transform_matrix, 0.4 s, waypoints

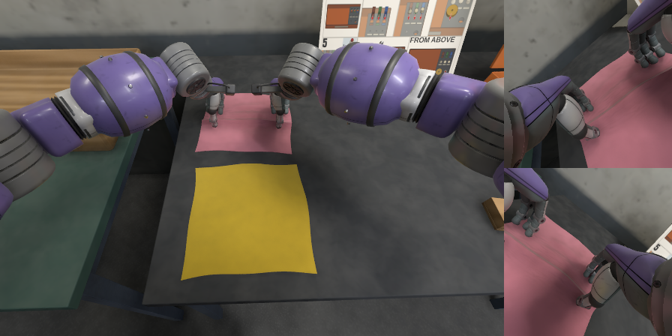R 663 -68 15, 2 0 -100, 100 7 2, 37, tips 14 12 124, 21 66 125, 4 60 126, -12 58 122. L 666 95 15, 2 0 -100, -99 11 -2, 37, tips 15 -13 124, 21 -61 125, 4 -69 125, -12 -60 121. Base. Head 0 54. Camera 170 0 445, 59 0 -81, 0 -100 0
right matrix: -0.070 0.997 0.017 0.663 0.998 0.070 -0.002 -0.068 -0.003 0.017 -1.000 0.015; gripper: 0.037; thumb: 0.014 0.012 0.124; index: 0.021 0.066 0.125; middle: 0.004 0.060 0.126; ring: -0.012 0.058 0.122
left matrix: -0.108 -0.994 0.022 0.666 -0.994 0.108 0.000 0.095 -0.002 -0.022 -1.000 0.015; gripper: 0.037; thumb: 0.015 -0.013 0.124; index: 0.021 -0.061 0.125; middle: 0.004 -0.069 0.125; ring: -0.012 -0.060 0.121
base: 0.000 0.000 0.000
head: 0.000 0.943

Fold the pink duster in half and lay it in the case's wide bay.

right matrix: -0.068 0.998 0.017 0.663 0.998 0.068 -0.002 -0.068 -0.004 0.017 -1.000 0.014; gripper: 0.015; thumb: 0.016 0.029 0.122; index: 0.021 0.059 0.123; middle: 0.004 0.054 0.123; ring: -0.012 0.056 0.122
left matrix: -0.108 -0.994 0.015 0.665 -0.994 0.108 0.002 0.095 -0.003 -0.014 -1.000 0.014; gripper: 0.003; thumb: 0.017 -0.037 0.121; index: 0.020 -0.048 0.122; middle: 0.004 -0.061 0.124; ring: -0.012 -0.056 0.121
head: -0.001 0.942
